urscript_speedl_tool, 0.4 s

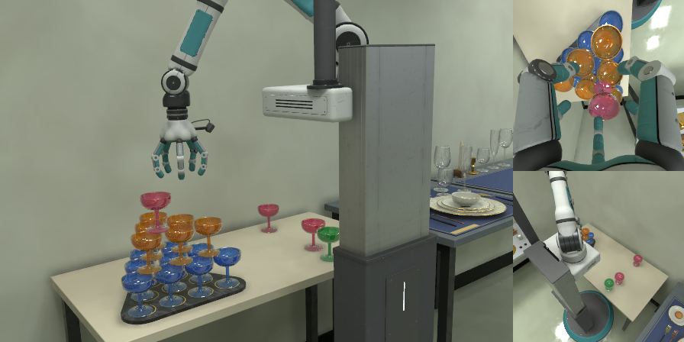R -229 288 1449, 0 100 0, -44 -1 -90, 100, tips 0 -58 146, 55 -18 146, 34 47 146, -34 47 146, -56 -18 146. Base. Camera 1398, -1 20 98, 100 3 0

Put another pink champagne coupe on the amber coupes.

speedl(in_tool([0.092, -0.197, 0.074, 0.01, 0.01, 0.08]), a=5)
rq_move(93)
set_thumb([0.000, 0.000, 0.000])
set_index([0.000, 0.000, 0.000])
set_middle([0.000, 0.000, 0.000])
set_ring([0.000, 0.000, 0.000])
set_little([0.000, 0.000, 0.000])
set_base([0.000, 0.000, 0.000])
